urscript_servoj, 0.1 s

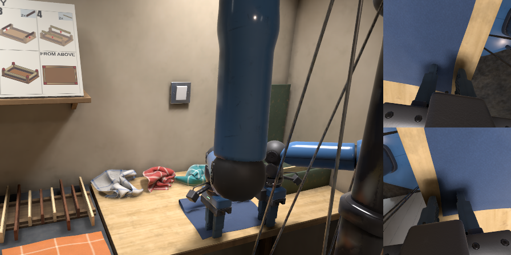R joints -37 -17 98 0 -81 -50, 272 -74 13, 0 0 -100, 100 -5 0, 32. L joints -27 -18 99 0 -81 -64, 284 114 14, 0 0 -100, -100 1 0, 32. Torso joints 816. Base. Camera -424 577 549, 85 -45 -26, -45 -89 5
servoj([-0.6408, -0.2953, 1.7124, -0.0035, -1.4157, -0.8785]) # right
rq_move(168) # right
servoj([-0.4643, -0.3228, 1.7364, 0.0002, -1.4157, -1.1190]) # left
rq_move(169) # left
set_torso([0.816])
set_base([0.000, 0.000, 0.0000])

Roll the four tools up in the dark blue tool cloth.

servoj([-0.6374, -0.2916, 1.7047, -0.0027, -1.4126, -0.8820]) # right
rq_move(182) # right
servoj([-0.4621, -0.3179, 1.7246, 0.0008, -1.4100, -1.1212]) # left
rq_move(183) # left
set_base([0.000, 0.000, 0.0001])
